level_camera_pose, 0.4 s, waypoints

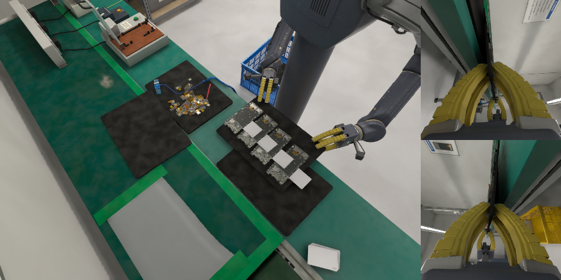R 173 829 617, -27 2 -96, 3 100 1, 3. L 344 831 416, -96 2 -27, -1 -100 -3, 3. Camera 1608, -5 88 48, 100 6 0
R543707404473502404503600501003 L586708354404502473499400497003

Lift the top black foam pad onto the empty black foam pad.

R541696403474502404502600501000 L584696353404502473498400499000
